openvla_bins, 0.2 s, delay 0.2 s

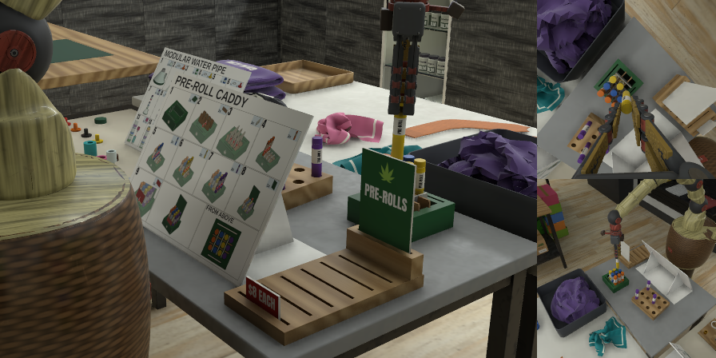R 238 -139 1381, -1 94 35, -12 34 -93, 20. Base. Camera 598, 0 -94 -35

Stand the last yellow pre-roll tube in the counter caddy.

129 139 132 128 128 128 28 128 128 128
